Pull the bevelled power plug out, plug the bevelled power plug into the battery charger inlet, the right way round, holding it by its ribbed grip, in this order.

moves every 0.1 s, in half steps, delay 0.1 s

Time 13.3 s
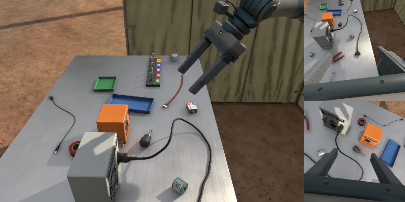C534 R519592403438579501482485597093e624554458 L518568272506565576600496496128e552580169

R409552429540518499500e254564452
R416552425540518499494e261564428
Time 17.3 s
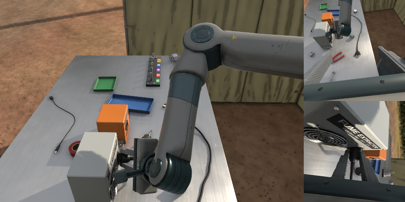C534 R477639380453556569504424564028e536562404 L518568272506564576600496496128e552580168

hold
R512496499
R519496499
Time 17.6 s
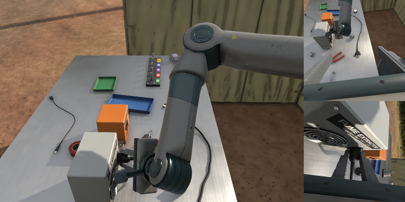C534 R477639380453556569504424564028e536562404 L518568272506564576600496496128e552580168

R527496501
R536496499
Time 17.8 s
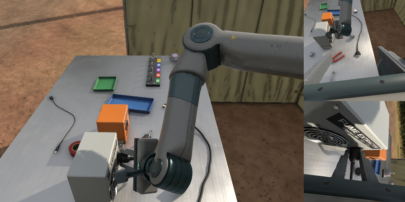C534 R477640380453556568504424564028e536562404 L517568272506564576600496496128e552580168

R545496498
R549496497
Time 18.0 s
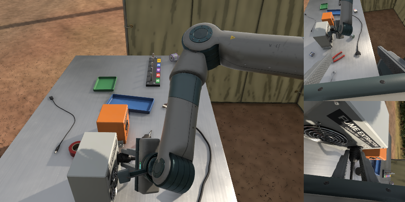C534 R478640380452555568504424565028e536562405 L517569272506564576600496496128e552580168

R540496499
R519498499
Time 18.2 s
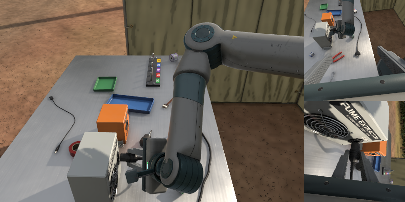C534 R483639380453556569504424564028e537562405 L518568272506564576600497495128e552580168

R507500500 L496502501
hold
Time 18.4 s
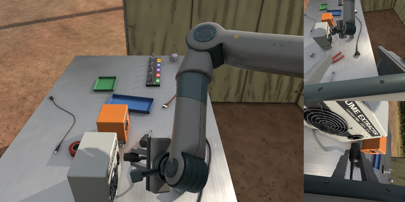C534 R485639380453556569504424564028e537563406 L518568272506564576600497496128e552580168

hold
hold
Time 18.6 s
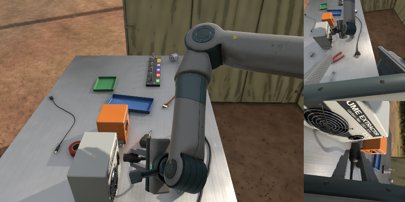C534 R485639380454556569504424564028e537563406 L517568272506564576600496496128e552580169

hold
R506496508491500501500
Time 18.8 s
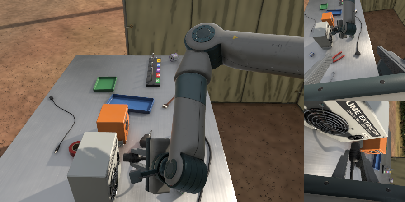C534 R485639380454556569504424564028e537563406 L518568272506564576600496496128e552580169

R507494517481500501500
R511492529470500502500
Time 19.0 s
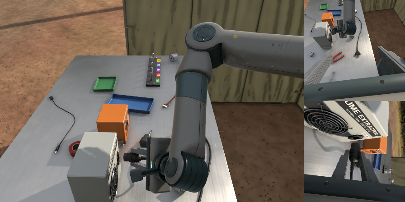C534 R485639381453558567504426567028e539562409 L518568272506564576600496496128e552580169

R512492538460500501500
R512494545455500502500
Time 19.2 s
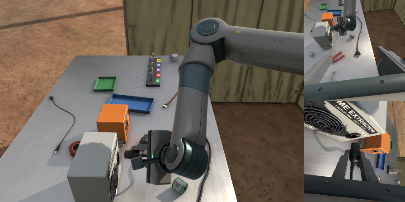C534 R486639383453563562504431573028e541561412 L518568272506564576600496496128e552580169

R510496546452500502500
R508498546451498503500e599488599
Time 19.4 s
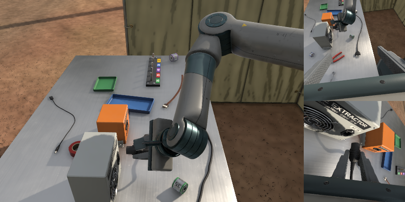C534 R487638387453572550505445583028e552559425 L518568272506564576600496496128e552580169

R505498545451500503500e604490593
R505498545451500503500e608496585
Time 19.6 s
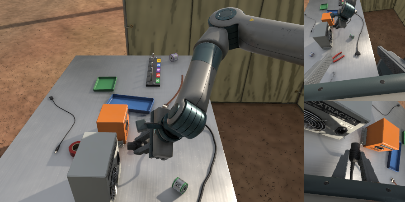C534 R487638391452579539505458590028e561558434 L518568272506564576600496496128e552580169

R505498545451500503500e606502575
R505500545452500504500e603502567
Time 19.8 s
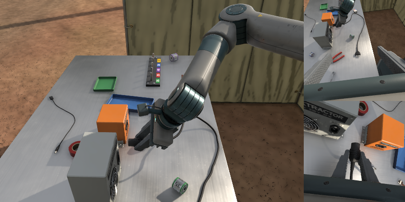C534 R487639394452582531505468594028e566558437 L518568272506564576600496496128e552580169

R505502545453500503500
R505502545453500503500
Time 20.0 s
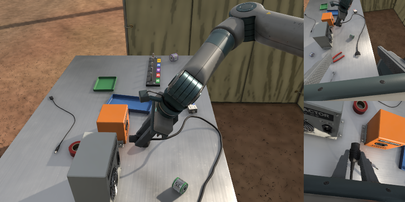C534 R488639398451585519506481598028e575558443 L518568272506564576600496496128e552580169

R504502544451500503500
R504502544451498503500
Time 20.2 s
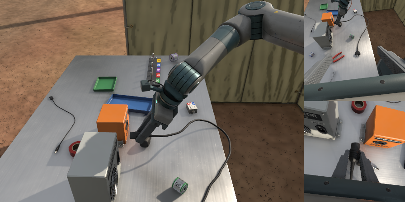C534 R488639402451587507506495600028e584559448 L518568272506564576600496496128e552580169

R502502545452500504500
R502504545452500504500
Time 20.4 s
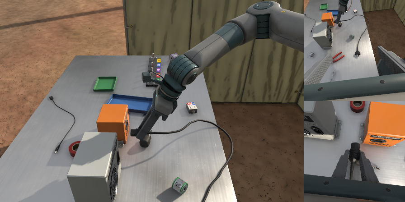C534 R488640406450587494505510599028e591559451 L518568272506564576600496496128e552580169

R501506543453500503500
R500508542453500503500
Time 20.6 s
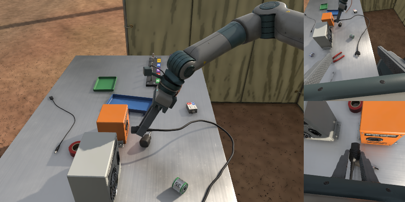C534 R488641410450584482505524597028e597560453 L518568272506564576600496496128e552580169

R497510541453500503500
R497514541452500504500
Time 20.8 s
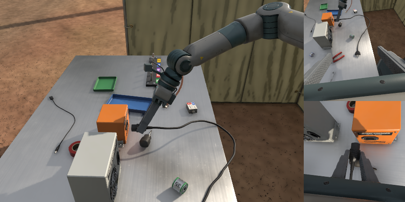C534 R488642414449581471505537593028e601561454 L518568272506565576600496496128e552580169

R495516538452500504500e498526497
R496516529459500504500e491532494
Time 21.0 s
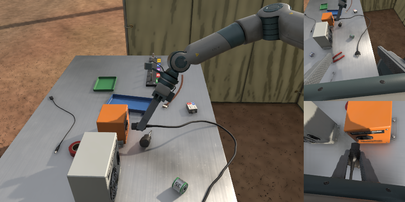C534 R488643417449576459505550587028e602562454 L518568272506565576600496496128e552580169

R495512518468502503500e484528494
R495506506
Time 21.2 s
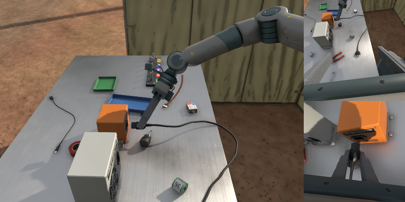C534 R487645421448568449504562579028e601566454 L518568272506565576600496496128e552580169

R494500502
R496496498498500501500
